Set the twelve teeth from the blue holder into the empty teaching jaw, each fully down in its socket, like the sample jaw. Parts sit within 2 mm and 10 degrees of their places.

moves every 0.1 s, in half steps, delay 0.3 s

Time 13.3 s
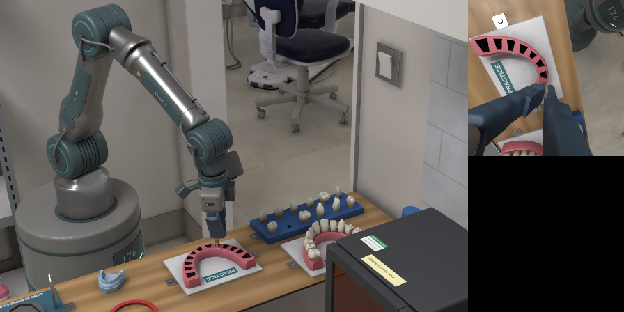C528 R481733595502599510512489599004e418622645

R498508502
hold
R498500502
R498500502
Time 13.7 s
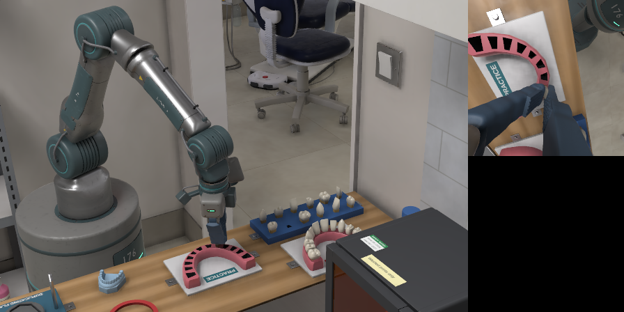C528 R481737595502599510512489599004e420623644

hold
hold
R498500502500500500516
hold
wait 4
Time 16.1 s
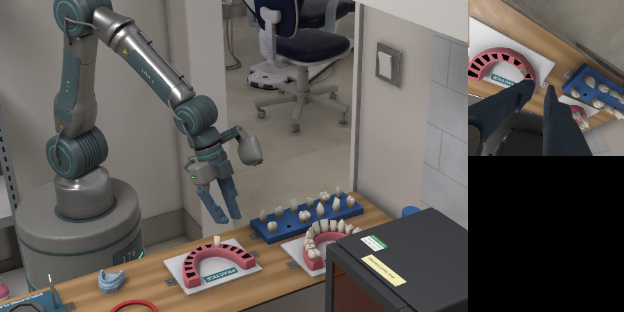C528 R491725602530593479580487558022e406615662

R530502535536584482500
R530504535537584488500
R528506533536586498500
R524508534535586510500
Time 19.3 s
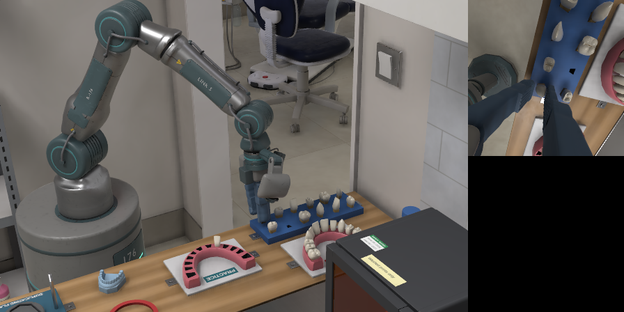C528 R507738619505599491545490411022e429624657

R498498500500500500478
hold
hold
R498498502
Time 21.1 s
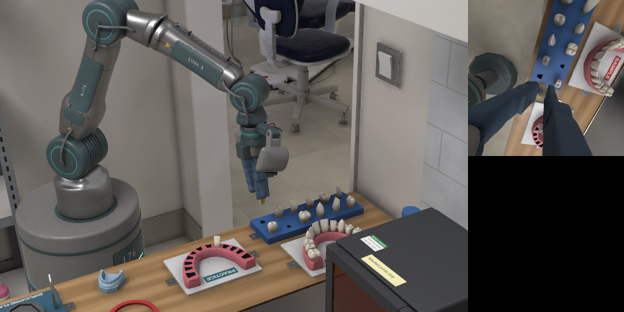C528 R507720619508599490550487414015e422620661

R474496463464414488500
R472496463462414500500
R470496463463414510500
R470498463466414518500
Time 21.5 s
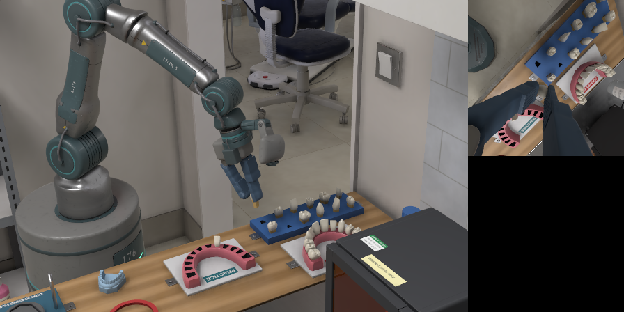C528 R503720612528595484583467454015e411616663

R468500463471414525500
R466500465475414531500
R464504468488412536500
R464508470502412538500
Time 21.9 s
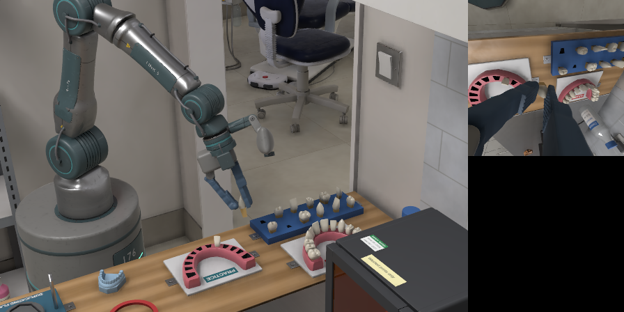C528 R497720604533592480593472522015e405614664

R469518475516420536500
R474526481524432532500
R481530490520452520500
R487528495513472511500
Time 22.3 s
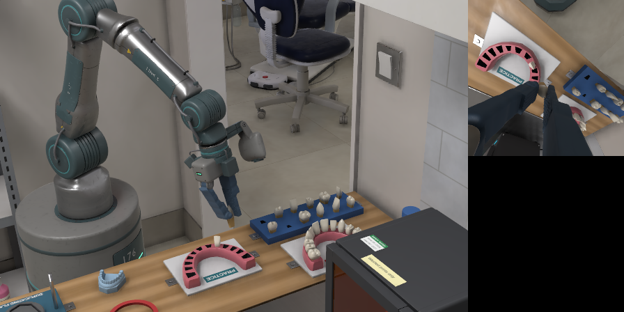C528 R489721597518598493564494577015e409616657

R492524501507488505500
R496518502
R498510502
R500504502
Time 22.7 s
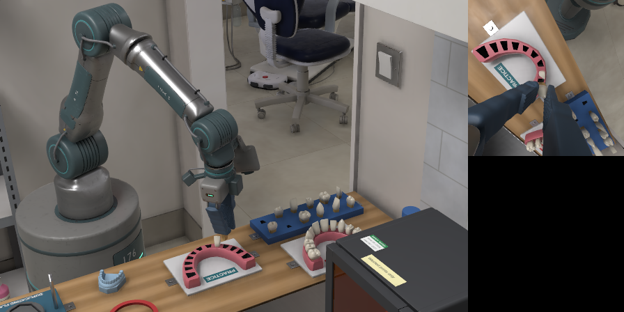C528 R486728594505599510538489592015e418622646

R500500502
hold
hold
hold
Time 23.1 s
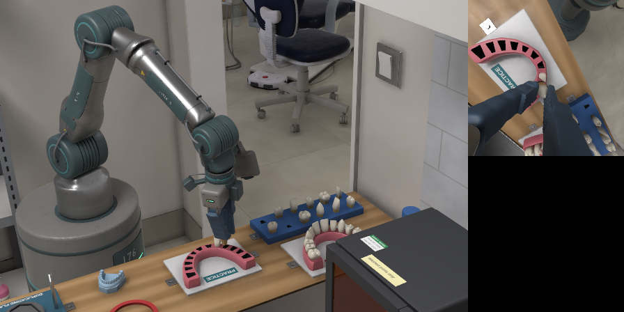C528 R486730594504599510538489592015e420623645

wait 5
R500498504
R502502504502502500500
R502506502
R500510502
R498514502
R498516502
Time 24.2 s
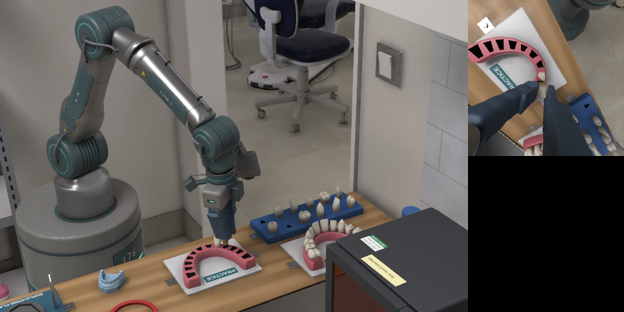C528 R486731594504599511539488591015e420623645

R498516502
R498514502
R498510502
R498508502
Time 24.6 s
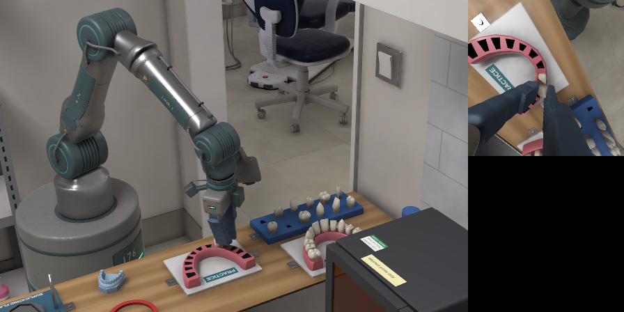C528 R486735594504599511539488591015e421624644

R498504502
R498502502
hold
hold
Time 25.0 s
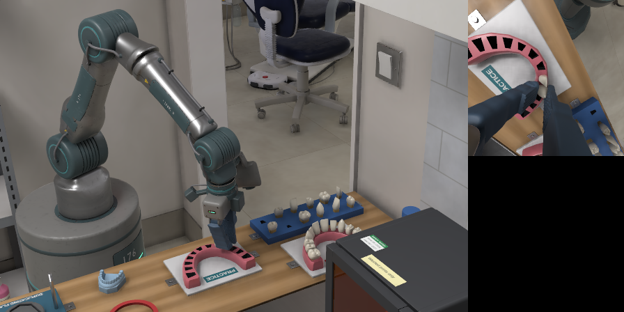C528 R486737594504599511539488591015e422625643

R500498502500500500512
hold
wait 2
R498498502
hold
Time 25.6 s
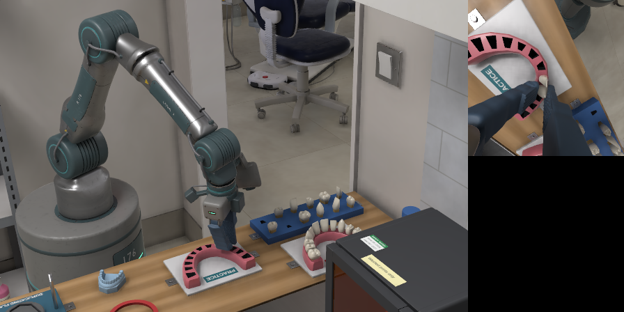C528 R486738594504599511539488591015e422625643

R498496502
R498488504
R498476504
R500456504
R500442504
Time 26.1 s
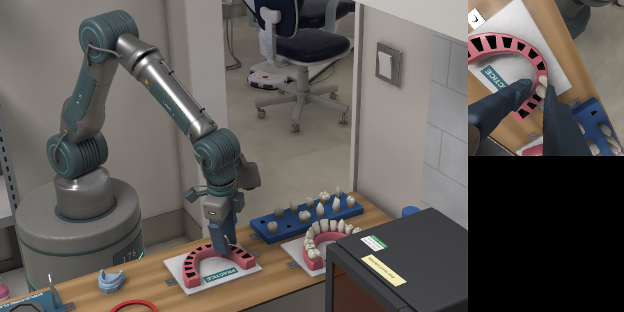C528 R486738594504599511539488591027e422625643

R505450506496498496500
R515468510491494493500
R539484522482488484500
R564494531471482473500
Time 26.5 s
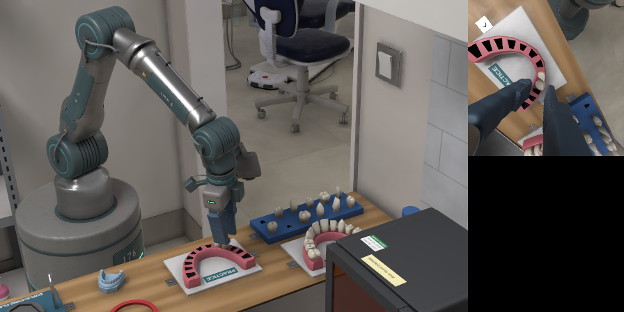C528 R487729595504599511539488591027e420623645

R583496545464476468500
R600496553462470468500
R609496560469468475500
R610496564476466483500
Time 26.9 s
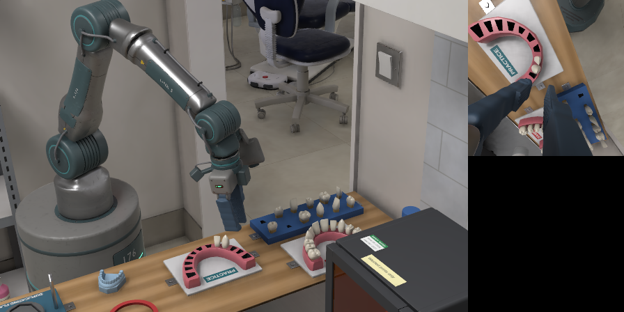C528 R495726598516599499530497595027e417620652

R608496565485464492500
R608498567492464497500
R608502567498464502500
R604506569505462508500
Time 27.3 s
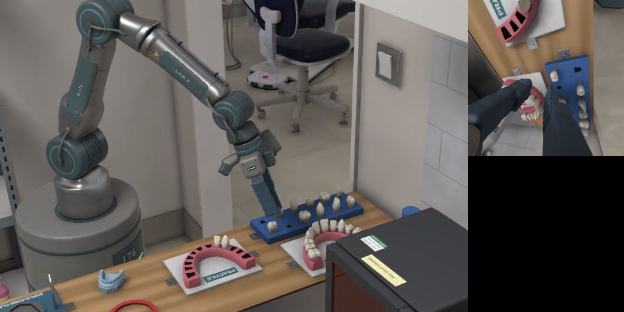C528 R517725611535592483508515598027e420619659

R602506569515460512500
R596506566522462516500
R581506558524466514500
R561504546523472510500
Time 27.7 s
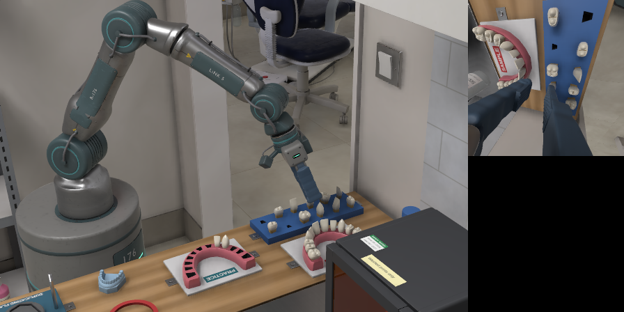C528 R540726625537593490481518597027e434626659

R535500528517482506500
R515498512508492503500
R503496506
hold
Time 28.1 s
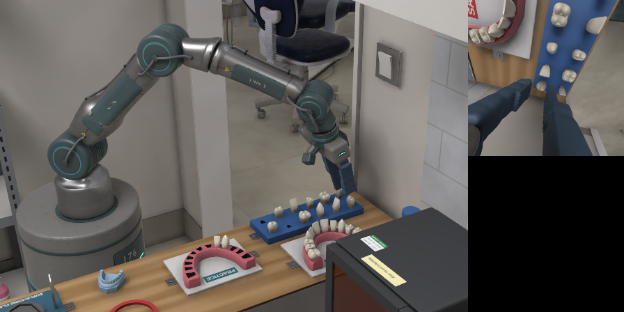C528 R558728637526596513457499590027e453640656

R498498500502500500500
hold
hold
hold
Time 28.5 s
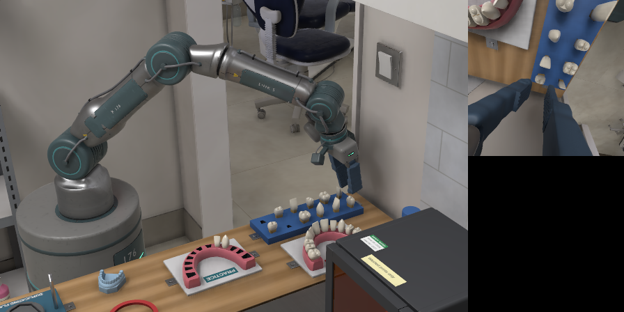C528 R560728639524596517454495588027e456644655

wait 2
R498498498
hold
R496498498
hold
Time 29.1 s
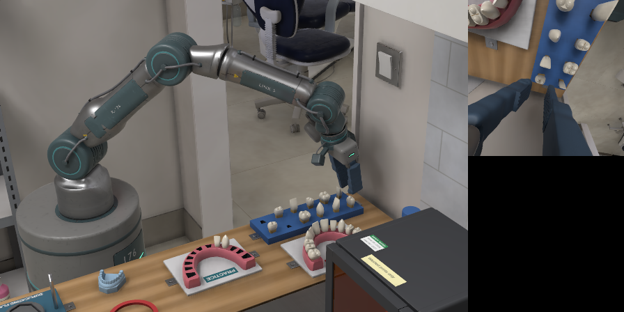C528 R561728639523595518454494588027e456644655

hold
R498496500
R500500500
R502508500
R504516502
R505526506
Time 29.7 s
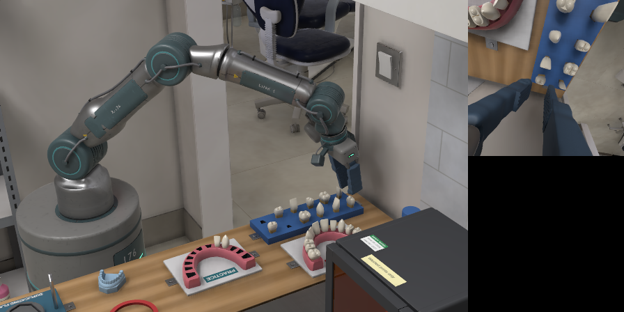C528 R560728639523595518454494588027e456644654

R505530506
R500526504
R500518500
R498514498
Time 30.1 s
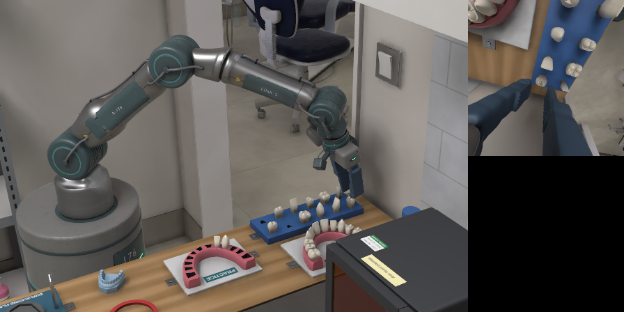C528 R562732639523595518454494588027e458646654

R498510498
R498504498
hold
R498498500498498500473
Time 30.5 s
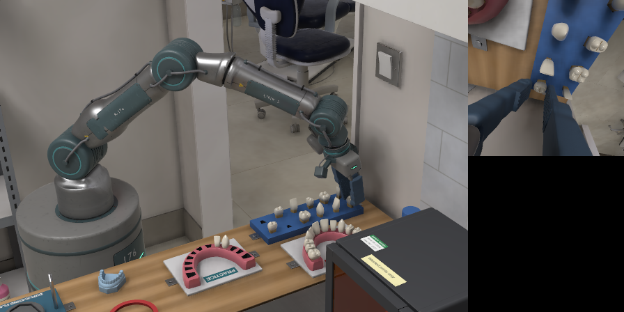C528 R562737639523595518454494588027e459647654

R498498500
R498498500500500500500
hold
hold
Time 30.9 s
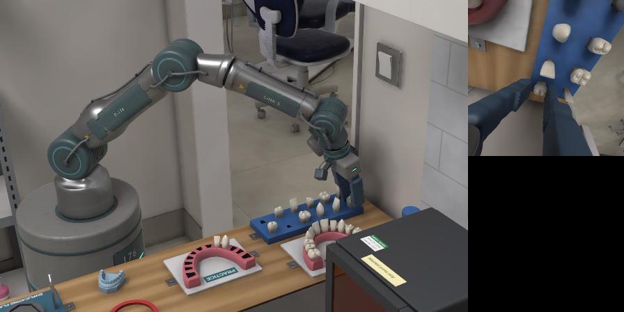C528 R562738639523596518453495588025e460648654

hold
R498488500
R498474500
R498444500
R496422498
